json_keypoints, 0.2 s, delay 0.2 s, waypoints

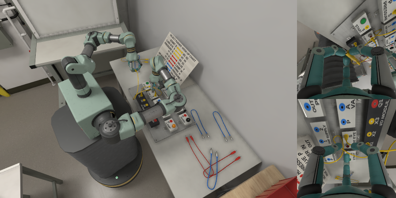R 480 11 133, 0 0 -100, -71 70 0, 28, tips 0 -22 146, 19 11 146, -19 11 146. L 428 213 160, -12 -36 -92, 94 -34 1, 10, tips 0 16 132, 10 -5 131, -10 -6 131. Base. Camera 9 -564 1044, 33 47 -82, 82 -58 0
{"right": {"points": [479.5, 10.6, 252.6, 497.0, -5.9, 132.6, 462.8, 27.6, 132.6], "thumb": [0.0, -22.1, 146.4], "index": [18.9, 11.1, 146.4], "middle": [-18.7, 11.1, 146.2]}, "left": {"points": [442.8, 256.8, 270.9, 442.0, 208.1, 160.2, 413.7, 218.3, 160.0], "thumb": [0.0, 16.1, 131.9], "index": [9.7, -5.4, 131.3], "middle": [-10.3, -6.1, 131.1]}, "base": [0.0, 0.0, 0.000]}

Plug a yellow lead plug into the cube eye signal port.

{"right": {"points": [463.3, 16.7, 327.0, 490.2, 35.2, 209.1, 445.0, 50.7, 210.9], "thumb": [0.0, -21.5, 146.3], "index": [18.6, 11.0, 146.3], "middle": [-18.6, 11.0, 145.9]}, "left": {"points": [442.3, 257.4, 270.9, 436.5, 209.7, 160.4, 417.7, 216.5, 160.3], "thumb": [0.0, 8.1, 126.9], "index": [9.3, -0.3, 129.7], "middle": [-10.6, -1.7, 129.9]}, "base": [0.2, 0.1, 0.001]}
